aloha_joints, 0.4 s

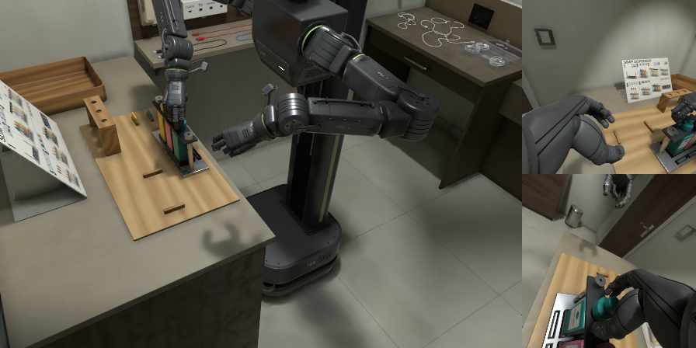R joints 117 20 -126 113 76 -26 45, 457 37 968, 0 0 -100, 52 85 0, 44, tips 13 11 105, 20 68 106, 6 68 106, -8 34 55, -18 33 50. L joints 122 97 -118 122 106 -45 34, 440 297 1060, 0 -65 -76, -100 -1 0, 36, tips 12 -15 104, 20 -63 106, 5 -63 106, -9 -34 56, -18 -33 50. Torso joints 718. Base. Camera 818 1045 1698, -41 -63 -66, -86 51 4
[2.133, 1.698, -2.057, 2.129, 1.841, -0.785, 0.598, 0.44, 0.012, -0.015, 0.104, 0.020, -0.063, 0.106, 0.005, -0.063, 0.106, -0.009, -0.034, 0.056, -0.018, -0.033, 0.050, 2.037, 0.354, -2.207, 1.967, 1.319, -0.446, 0.779, 0.55, 0.013, 0.011, 0.105, 0.020, 0.068, 0.106, 0.006, 0.068, 0.106, -0.008, 0.034, 0.055, -0.018, 0.033, 0.050, 0.718, 0.000, 0.000, 0.000]

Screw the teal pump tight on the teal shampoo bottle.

[2.134, 1.697, -2.056, 2.130, 1.841, -0.786, 0.600, 0.45, 0.013, -0.014, 0.105, 0.020, -0.063, 0.106, 0.005, -0.064, 0.105, -0.009, -0.034, 0.056, -0.018, -0.033, 0.050, 2.038, 0.356, -2.210, 1.953, 1.385, -0.425, 0.685, 0.55, 0.013, 0.011, 0.105, 0.019, 0.069, 0.106, 0.006, 0.069, 0.106, -0.008, 0.034, 0.055, -0.018, 0.033, 0.049, 0.717, 0.000, 0.000, 0.000]
